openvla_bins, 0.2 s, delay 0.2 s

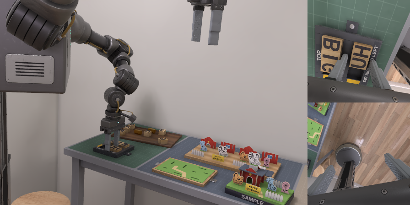R 117 -149 808, -7 97 23, 19 24 -95, 110. L -174 180 1451, -7 97 23, -49 17 -86, 48. Base. Camera 548, 7 -97 -23

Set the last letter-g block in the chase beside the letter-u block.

128 128 128 128 128 128 255 128 121 126 128 128 128 111 128 128 128
